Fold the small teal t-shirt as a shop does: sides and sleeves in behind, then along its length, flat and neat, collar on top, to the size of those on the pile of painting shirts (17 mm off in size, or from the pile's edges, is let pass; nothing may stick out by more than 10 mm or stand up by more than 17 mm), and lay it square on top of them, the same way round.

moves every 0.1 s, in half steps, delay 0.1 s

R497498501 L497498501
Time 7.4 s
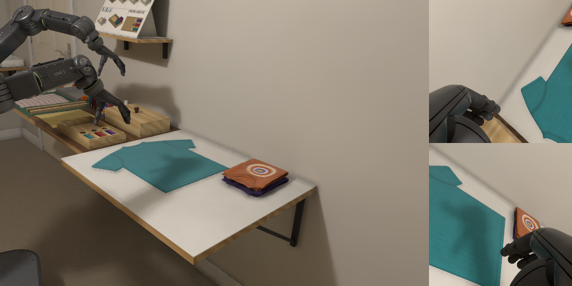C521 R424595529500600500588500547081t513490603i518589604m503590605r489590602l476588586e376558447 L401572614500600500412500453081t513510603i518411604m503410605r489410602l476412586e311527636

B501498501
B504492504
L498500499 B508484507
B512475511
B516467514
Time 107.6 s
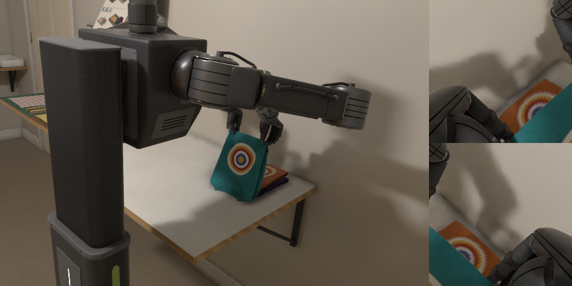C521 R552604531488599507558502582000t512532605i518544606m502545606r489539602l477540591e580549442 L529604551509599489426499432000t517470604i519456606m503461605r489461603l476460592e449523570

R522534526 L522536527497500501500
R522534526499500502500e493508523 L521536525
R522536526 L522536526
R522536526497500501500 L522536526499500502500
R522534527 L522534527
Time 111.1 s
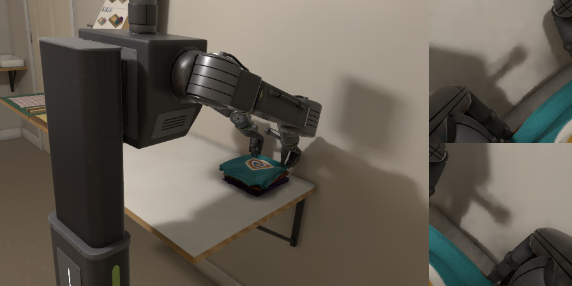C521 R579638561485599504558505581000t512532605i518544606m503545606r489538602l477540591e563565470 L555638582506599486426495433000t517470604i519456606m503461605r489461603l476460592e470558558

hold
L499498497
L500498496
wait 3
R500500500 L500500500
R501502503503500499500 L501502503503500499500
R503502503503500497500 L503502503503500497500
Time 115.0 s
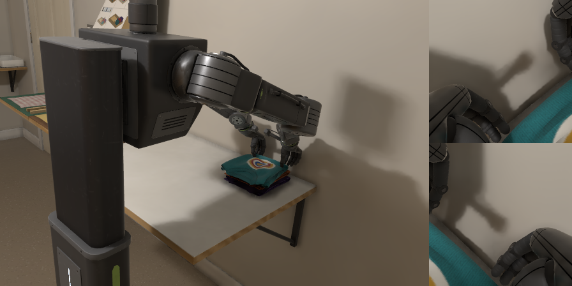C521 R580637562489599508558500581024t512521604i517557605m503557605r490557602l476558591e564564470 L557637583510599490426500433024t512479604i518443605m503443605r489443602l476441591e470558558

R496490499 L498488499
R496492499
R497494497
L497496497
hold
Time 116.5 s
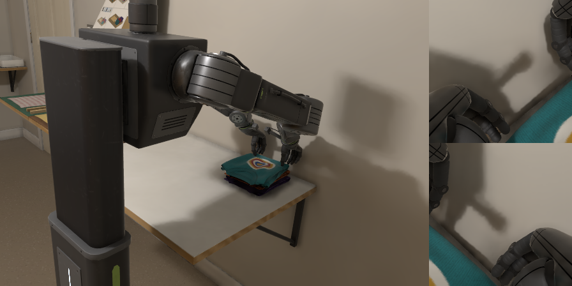C521 R580636562489599508558500581023t512522604i517557605m503557605r490557602l476558591e564563470 L557636583510599490426500433023t512479604i518443605m503443605r489443602l476441591e469557559

hold
hold
R495482496 L495482496
R493466495 L494466493
R492450493 L492450493
R490440488 L489440489
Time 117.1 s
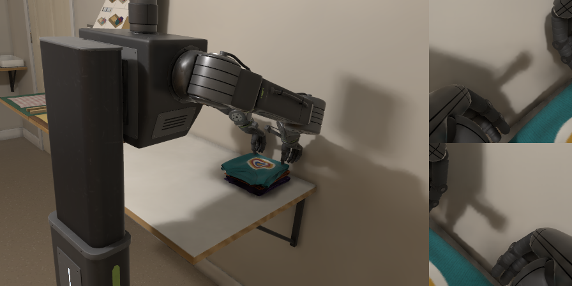C521 R580633562489599508559500581023t512522604i517557605m503557605r490557602l476558591e565563469 L556633583510599490426500433023t512479604i518443605m503443605r489443602l476441591e469555560

R487436478498498499500 L482436485499502502500e478452524
R482436468 L473436481501504503500e473446526
R478438455496496499500 L460440474500508504500
R474442443494496498500e535460453 L450442468502512507500
R469446430493494497500e535458447 L438448462503514510500
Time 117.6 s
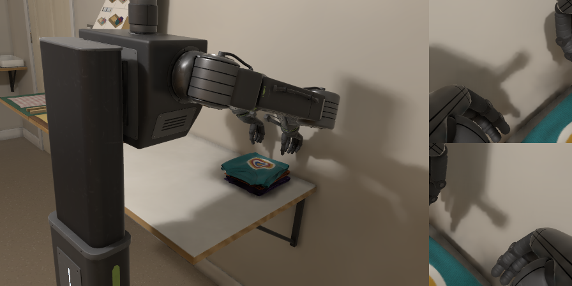C521 R577621557490599507558500582023t512522604i517557605m503557605r490557602l476558591e571557463 L552621580509599490425500434023t512479604i518443605m503443605r489443602l476441591e463546565

R464452420490492498500 L430452459502516511500
R462458413488490498500 L423456454502518511500
R459462410487490500500 L420460451501520513500
R457466409485488499500 L420462451500518513500
R457466411485488499500 L421466449500518513500e450462513
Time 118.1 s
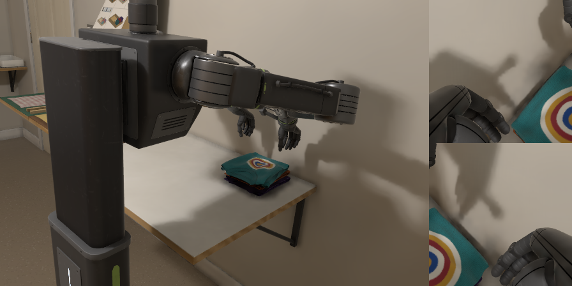C521 R571613542492600501553504584023t512522604i517557605m503557605r490557602l476558591e578550451 L539613572501600492418496443023t512479604i518443605m503443605r489443602l476441591e452536570

R456468417485488499500 L425468450500516513500e456460509
R459470422487488500500 L428470452499514515500
R460472429487488500500 L431472455499512515500
R461474432487488501500e508472467 L437474457500512513500
R463476439487488501500e507472471 L441476458498510512500
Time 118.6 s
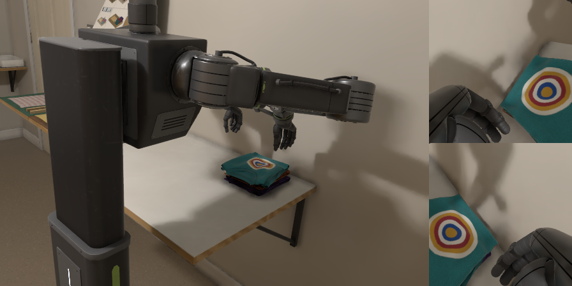C521 R563607526493599492547510588023t512522604i517557605m503557605r490557602l476558591e581545440 L525607563492599492414490451023t512479604i518443605m503443605r489443602l476441591e442529572

R465476444489488502500e504480474 L446478462498510510500
R469478452489490500500e505482476 L453478467498508510500
R473484458491492501500 L459484472499506508500
R481490471 L471490481500504506500
hold
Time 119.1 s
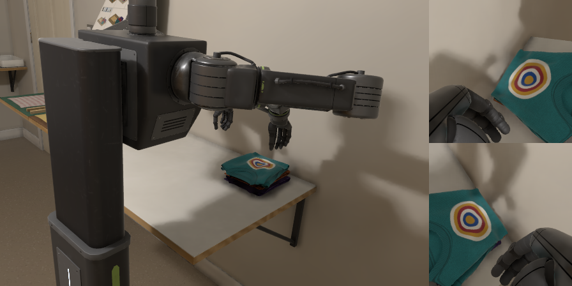C521 R557603516493599485541516590023t512522604i517557605m503557605r490557602l476558591e582541434 L515603557486599492412484456023t512479604i518443605m503443605r489443602l476441591e435525573

hold
L497498497
R499498497
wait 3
L500500500
hold
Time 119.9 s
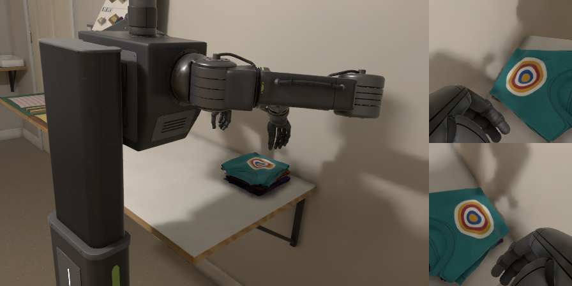C521 R556602515493599484540517590023t512522604i517557605m503557605r490557602l476558591e582540433 L514602556485599493412483456023t512479604i518443605m503443605r489443602l476441591e434524573

hold
hold
hold
R505502515502502501500 L512502507499496497500
R514504531506506502500 L527506514498490495500
R521508551509510505500 L544510525497484492500
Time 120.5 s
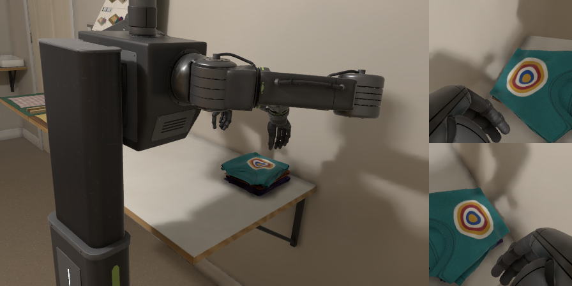C521 R557602516493599485541517590023t512522604i517557605m503557605r490557602l476558591e582541433 L515602556485599492412483456023t512479604i518443605m503443605r489443602l476441591e435525573

R528512562511514506500 L556512532495480490500
R533516570512516507500 L563516537494478487500
R535518577513518505500 L568518541495476485500
R537522582516518504500e488520555 L572522542496476483500e550532493
R538526585516518504500 L575526545497476484500e557532490
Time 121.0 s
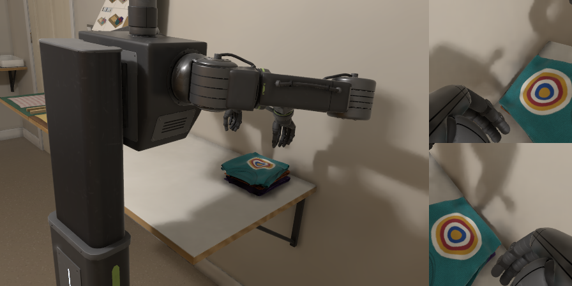C521 R563605529487599492548513587023t512522604i517557605m503557605r490557602l476558591e581544440 L527605563493599487418487445023t512479604i518443605m503443605r489443602l476441591e441529572

R540532586516516504500 L579532547497478484500
R542540586514514503500 L579540547499480487500
R541548584513512500500 L574548547500484487500
R539554579511510498500 L570554546502486488500
R535560573510506497500 L565560544
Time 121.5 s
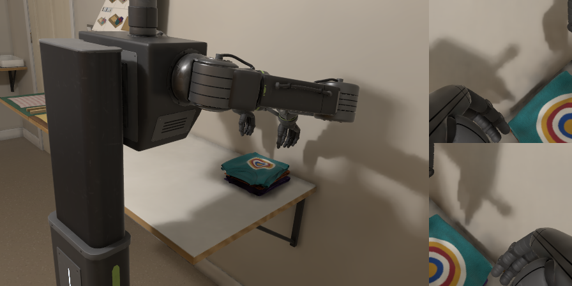C521 R571613546484599502556507582023t512522604i517557605m503557605r490557602l476558591e578549452 L542613572503599485425493434023t512479604i518443605m503443605r489443602l476441591e452536570

R533564566508504495500 L559564542505494491500
R531566561508502495500 L554564538507498494500e563558464
R529564554 L549564534507500494500e560556461
R525560546506500496500 L542558531507502494500
R520552537504500495500 L535550526506502496500
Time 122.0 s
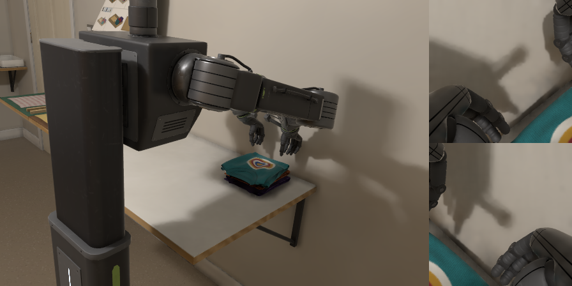C521 R577625559486599506558503581023t512522604i517557605m503557605r490557602l476558591e571557464 L554625580508599487426497432023t512479604i518443605m503443605r489443602l476441591e464547564

R512534526 L523534517
hold
R500506504501500496500
hold
hold
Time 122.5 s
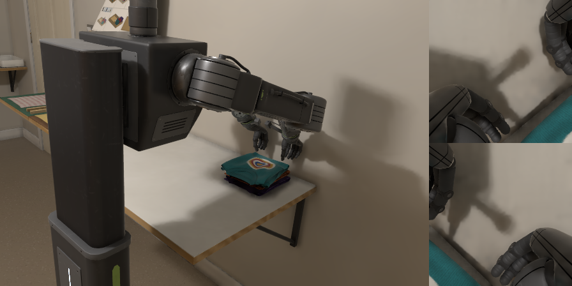C521 R580631564488599508558501581023t512522604i517557605m503557605r490557602l476558591e566562470 L558631583509599489426499433023t512479604i518443605m503443605r489443602l476441591e470554560

hold
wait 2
R499504497 L497504497
R499512497499500502500 L499512497499500502500
R498522499497500503500 L498522499497500501500
R498528499 L498526499497500503500
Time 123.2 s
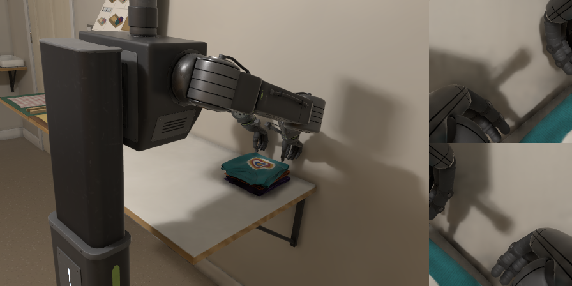C521 R580632564488599508558501581023t512522604i517557605m503557605r490557602l476558591e565562470 L558632583509599489426499433023t512479604i518443605m503443605r489443602l476441591e470554559

R498530499497500503500 L498530499497500503500
R500530500497500503500 L498530499497500503500
R500526500497500503500 L498528499497500503500
R501524498497500503500 L499524497497500503500
R499516497 L499516497
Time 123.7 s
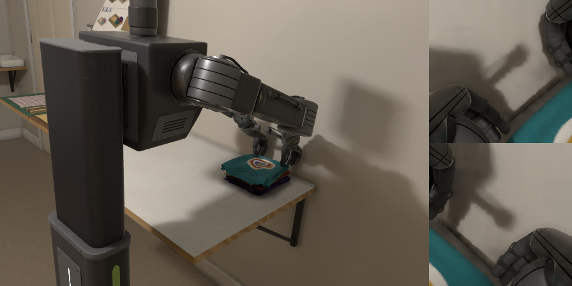C521 R580638564486599505558504581023t512522604i517557605m503557605r490557602l476558591e562565473 L558638584506599486426495433023t512479604i518443605m503443605r489443602l476441591e472560556

Rt501500500
R497504497 Lt501499500
hold
Lt501500501
hold
Rt500502500i500498500m500497500r500498500l500497500 Lt501498500i500502500m500503500r500504500l501503500
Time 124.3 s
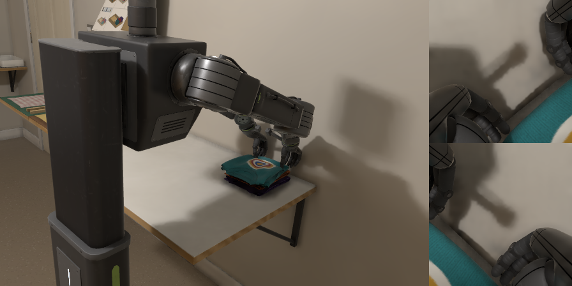C521 R580639564485599504558505581022t512522604i517557605m503557605r490557602l476558591e560567474 L558639584506599485426494433022t512478604i518443605m503443605r489443602l476441591e474562554

Rt500504500i500496500m500495500r500495500l500495500 L497502497t501495500i500505500m500505500r500506500l501505500
R497502497t500504500i500496500m500495500l500495500 Lm500505500r500506500l500505500
R495502496t500504500i500496500m500495500r500495500l501495500e500496504 L495502496t500495500i500505500m500505500r500506500l500504500
R494504493t501505500i500496500m500495500r500495500l501495500 L496504494t500494500i500505500m500505500r500506500l500504500
Rt501505500i500496500m500495500r500495500l500495500 L494504493t500494500i500505500m500505500r500506500l500504500
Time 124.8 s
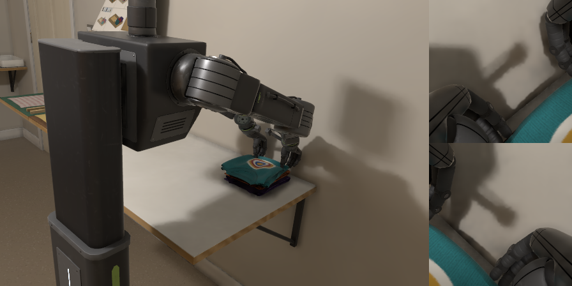C521 R580639564485599504558505581014t512525605i517552605m503550605r490551602l477552592e560566474 L558639583506599485426494433014t512475605i518449605m503449605r489451603l477447591e473562554

R494504493t501505500i500495500m500494500r500495500l500496500 L494504493t501493500i500506500m500506500r500506499l500504500
R494504493t501506500i500495500m500494499r500495500l500495500 L494504493t501492499i500506500m500506500r500506499l500504500
R494504493t501506500i500495500m500493499r500495500l500495500 L494504493t501491499i500506500m500506500r500506500l500504500
R494504493i500494500m500492499r500495500l500495500 L494506493t501496499i500507498m500506499l500504500
R494504493t500502499i500493499m500494498r500495500l500495500 L494506493t501494499i500505499m500504499l500505500
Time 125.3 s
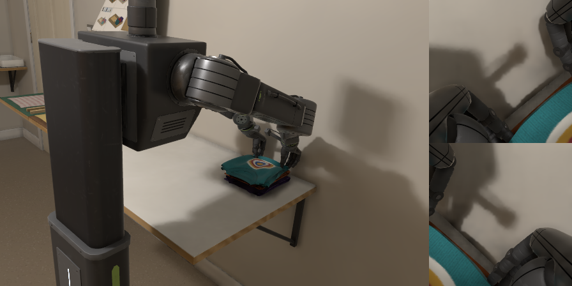C521 R579639563485599505558505581006t512528605i517547606m503546607r490543602l477544592e562565473 L557639582506599485426494433003t512471606i518455606m503456607r489460602l477453591e473561555

Ri500492498m501497498r500496500 L494506493t503478492i499511496m501507496l500506500
Rt501512497m501493497 Lt505463482i498517492m501511494
Rt503528489i499486494m501489495 Lt507456472i497523487m501514492
R495504496t505540478i498479489m501486493
Rt506544473i495476487m502484491 Li497525486
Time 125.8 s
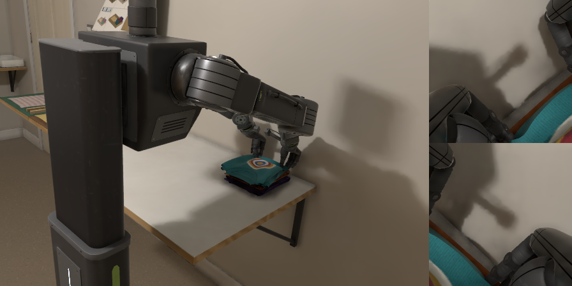C521 R579639563485599505558505581001t514529605i521542606m502544607r489540603l476540592e562565472 L557639582506599486426495433000t512466605i518456606m503457606r489461602l476460592e472560556

Lm501514492
hold
Rm501483490
Ri496475486
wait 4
R498494495498500499500 L495492496
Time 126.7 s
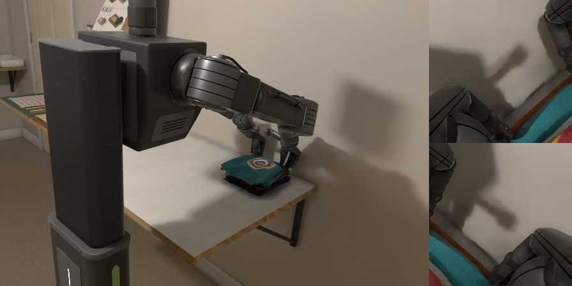C521 R579639563485599505558505581000t513532605i519544606m503544607r489539603l476540592e562565472 L557639582506599486426495433000t512465604i518456606m503457606r489461602l476460591e472560556

R496480494497500501500 L493478495499500502500
R495460492 L492458493497500501500e493466519
R493442491497500503500 L491442490497500503500
R488428487 L487428489
R485422484 L485420484
